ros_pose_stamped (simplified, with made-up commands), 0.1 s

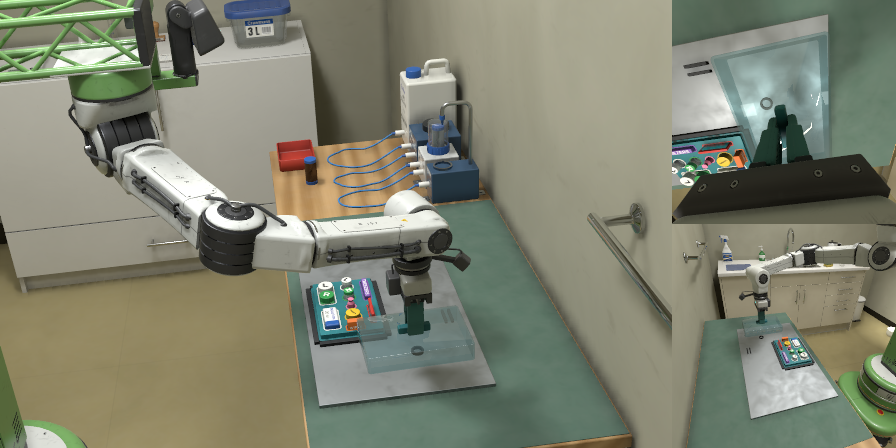R 818 -186 896, 0 0 -100, 3 -100 0, 13. Base. Camera 598 -1555 1861, 6 88 -47, 99 -10 -7
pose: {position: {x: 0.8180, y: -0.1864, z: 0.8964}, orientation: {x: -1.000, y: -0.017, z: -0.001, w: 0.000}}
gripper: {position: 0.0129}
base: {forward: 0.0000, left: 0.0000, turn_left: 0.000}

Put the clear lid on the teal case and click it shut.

pose: {position: {x: 0.8073, y: -0.1671, z: 0.9170}, orientation: {x: -0.994, y: -0.113, z: 0.000, w: 0.000}}
gripper: {position: 0.0003}
